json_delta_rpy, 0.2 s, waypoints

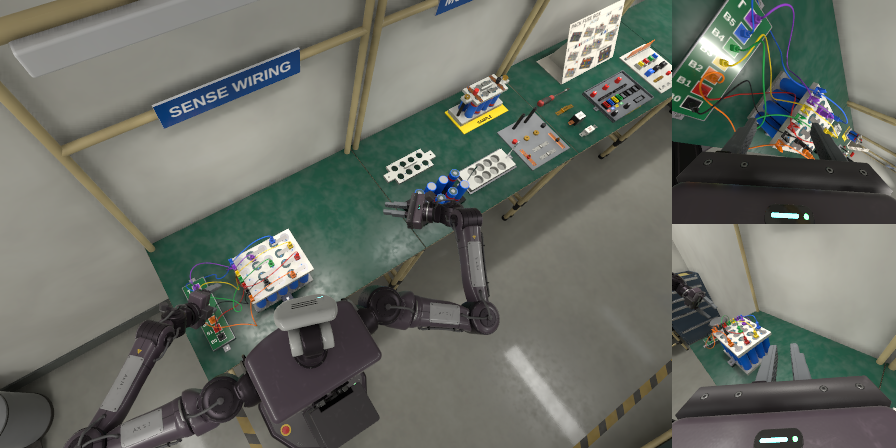R 346 -464 373, 67 66 -34, 70 -71 0, 18. L 398 167 216, 31 -57 -76, 54 -56 63, 77. Base. Camera -55 68 1560, 33 -27 -91, -51 -86 7

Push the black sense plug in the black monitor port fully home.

{"right": {"position": {"x": 0.6, "y": 0.2, "z": -0.1}, "rotation": {"roll": -0.1, "pitch": 0.0, "yaw": 0.0}}, "left": {"position": {"x": -13.1, "y": 44.5, "z": -11.7}, "rotation": {"roll": -12.6, "pitch": 6.9, "yaw": 10.3}}, "base": {"forward": -0.1, "left": 0.1, "turn_left": 0.0}}
